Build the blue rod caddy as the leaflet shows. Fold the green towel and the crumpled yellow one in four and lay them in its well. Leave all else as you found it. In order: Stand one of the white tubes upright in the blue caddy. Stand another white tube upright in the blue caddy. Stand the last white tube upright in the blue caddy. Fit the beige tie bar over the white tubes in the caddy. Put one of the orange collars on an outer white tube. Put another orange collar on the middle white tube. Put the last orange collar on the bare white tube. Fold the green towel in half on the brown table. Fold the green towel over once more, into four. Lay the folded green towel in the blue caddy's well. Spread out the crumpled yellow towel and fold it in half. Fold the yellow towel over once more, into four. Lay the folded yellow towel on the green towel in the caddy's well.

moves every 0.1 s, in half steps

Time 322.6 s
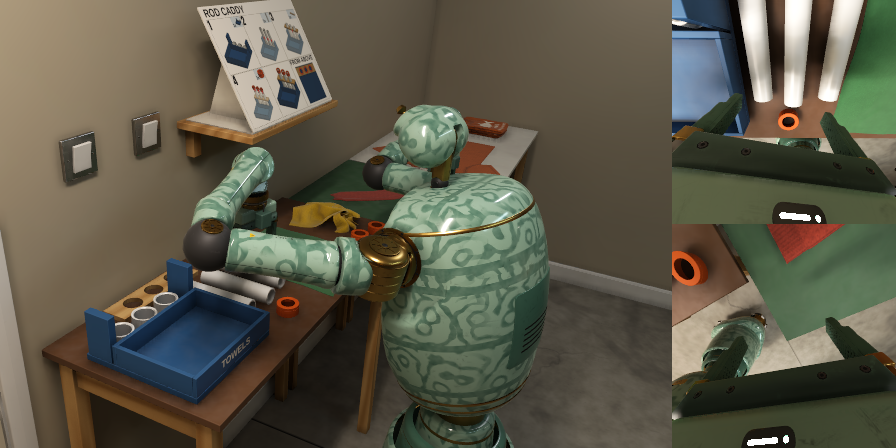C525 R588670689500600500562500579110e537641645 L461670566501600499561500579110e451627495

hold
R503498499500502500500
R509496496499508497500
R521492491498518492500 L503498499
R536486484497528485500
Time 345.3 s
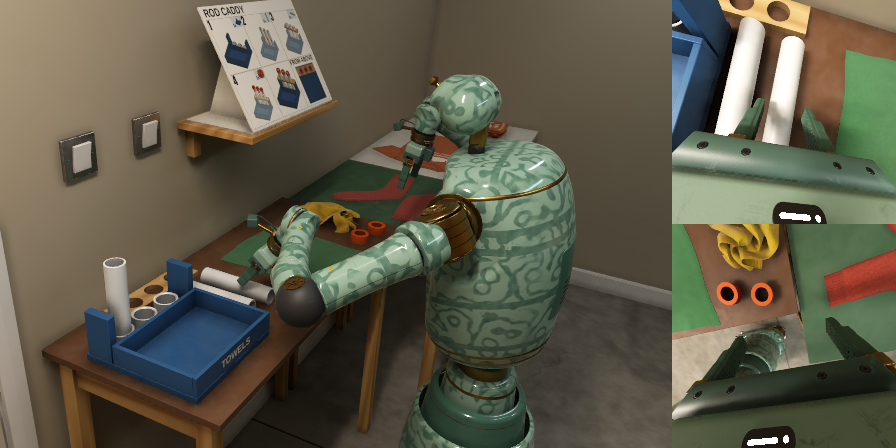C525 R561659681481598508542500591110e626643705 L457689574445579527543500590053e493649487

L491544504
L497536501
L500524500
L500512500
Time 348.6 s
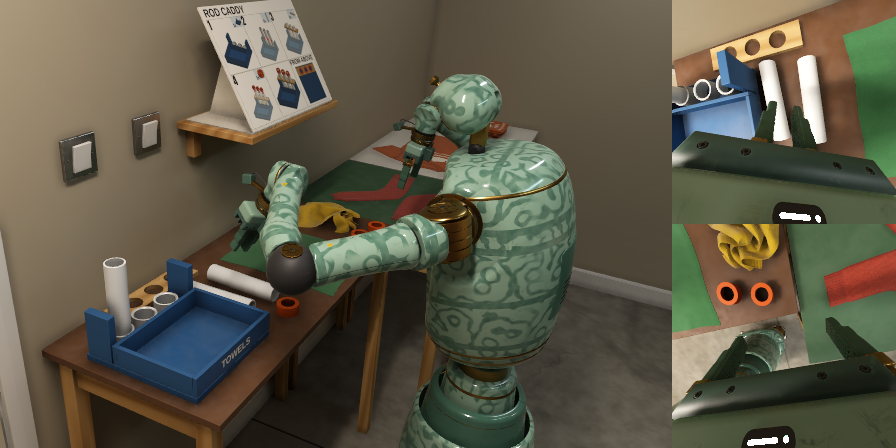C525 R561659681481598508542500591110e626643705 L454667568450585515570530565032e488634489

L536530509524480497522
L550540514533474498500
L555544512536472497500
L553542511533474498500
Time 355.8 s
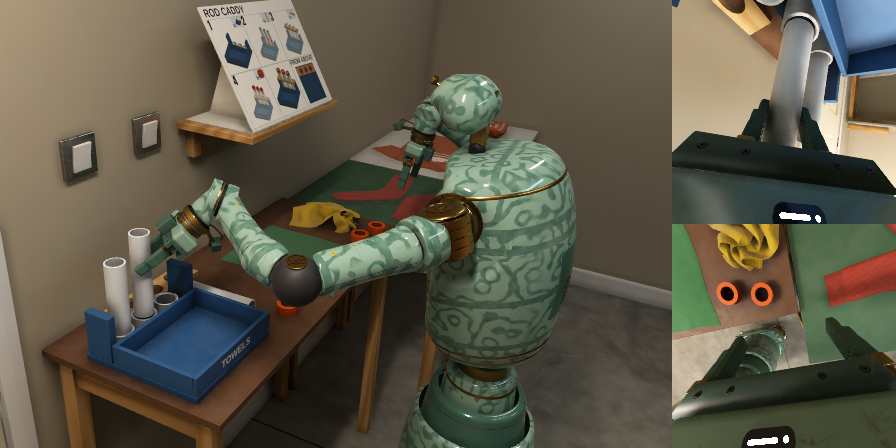C525 R561659681481598508542500591110e626643705 L407661528426562474533500406041e491636485

L501524498
L503532499
L500542500
L500544500
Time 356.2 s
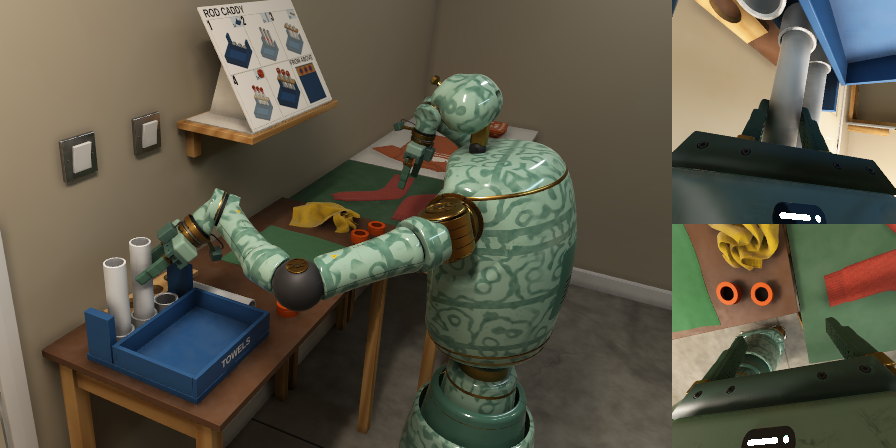C525 R561659681481598508542500591110e626643705 L407666528426562474533500406041e491638485

L500540500
L500532500
L500524500
L500522500
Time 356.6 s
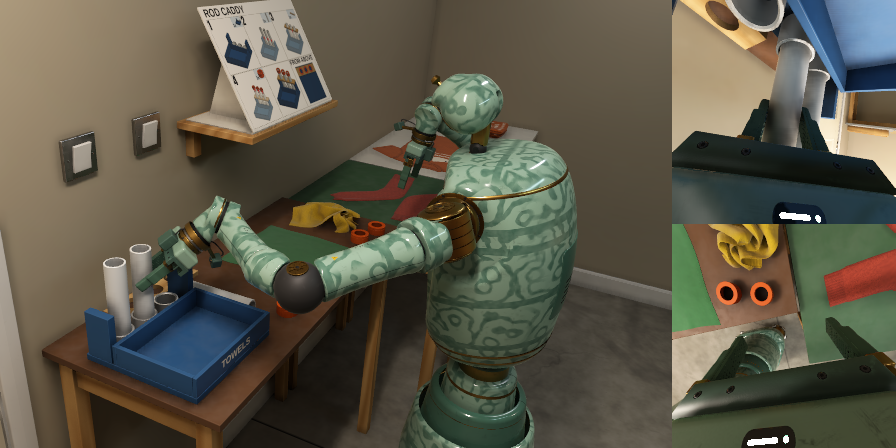C525 R561659681481598508542500591110e626643705 L407669528425561474533500406041e492640485

hold
hold
L499510502
L497502501500500496511
L498500499
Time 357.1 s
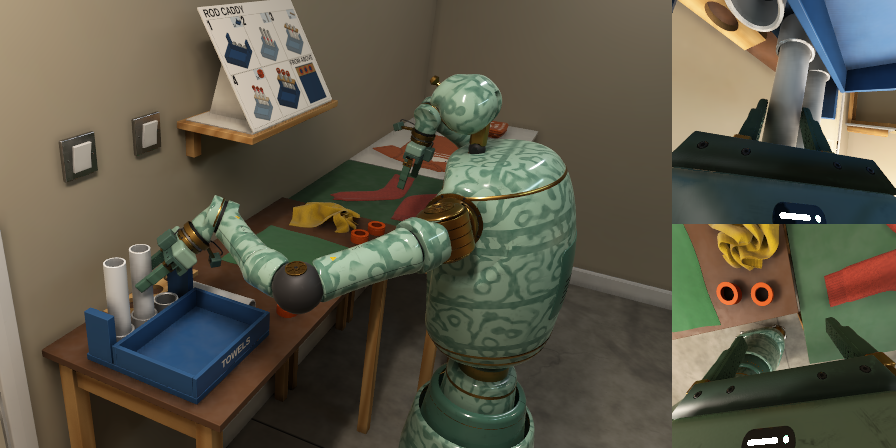C525 R561659681481598508542500591110e626643705 L407669528426562473534499406052e491640485

L500498500
hold
hold
hold
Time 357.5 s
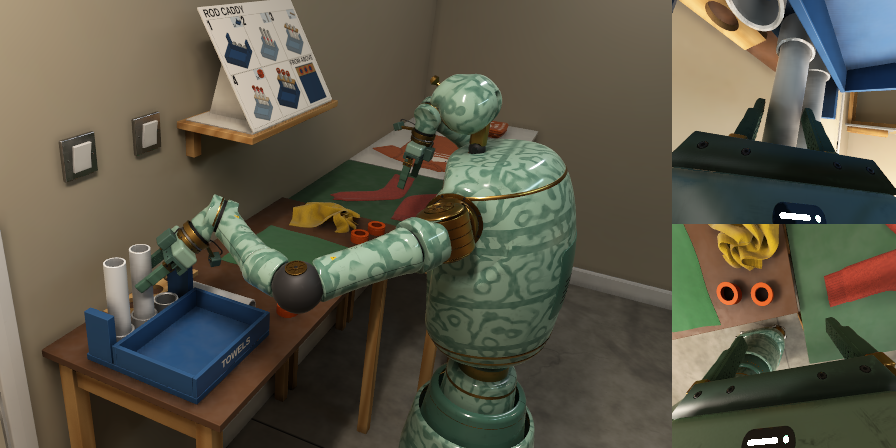C525 R561659681481598508542500591110e626643705 L407669528426562473533500406052e491639485

L516496504
L533492511502500501500
L550490516506494501500
L558492518513488501500
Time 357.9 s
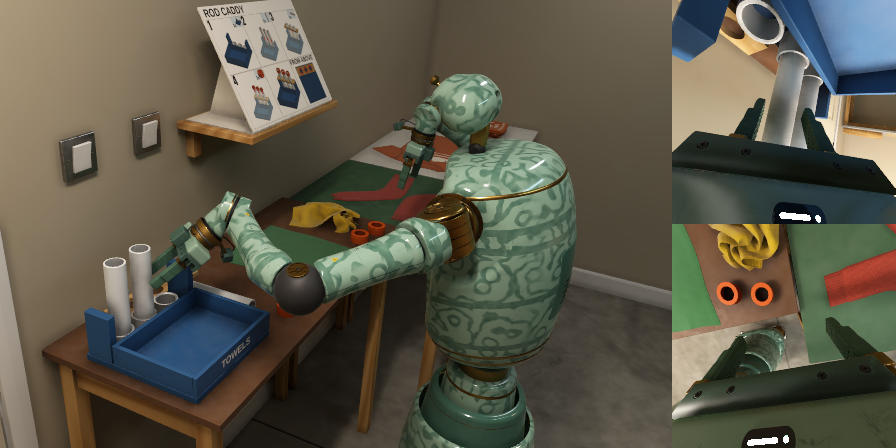C525 R561659681481598508542500591110e626643705 L415667531427563474536503407052e492639484

L549496515525478500500
L534502512537466500500
L525506509543460501500
L519508506547458501500e497496501
